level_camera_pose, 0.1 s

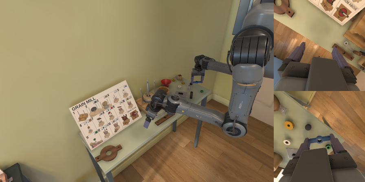R 445 853 1234, 0 100 0, 100 0 -5, 71. L 11 766 730, -28 95 16, 48 0 88, 94. Base. Camera 908, -5 59 80, 100 9 0
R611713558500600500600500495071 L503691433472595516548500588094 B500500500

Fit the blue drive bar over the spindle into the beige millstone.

R615710560500600500600500508060
